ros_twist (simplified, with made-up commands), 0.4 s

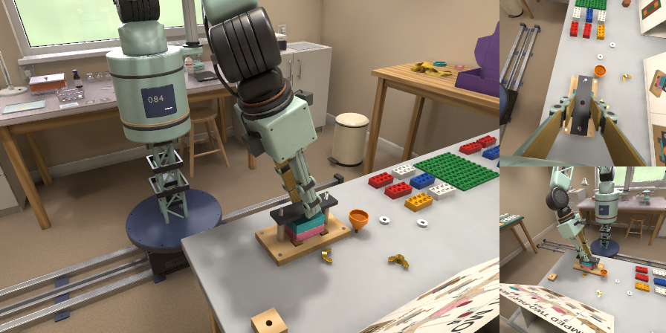R 950 99 105, 0 36 -93, 100 -1 -1, 39. Camera 1393 -244 500, -78 39 -49, 46 89 -3

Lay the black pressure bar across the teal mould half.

twist: {linear: {x: 0.000, y: 0.000, z: -0.023}, angular: {x: 0.00, y: 0.00, z: 0.00}}
gripper: {position: 0.031}
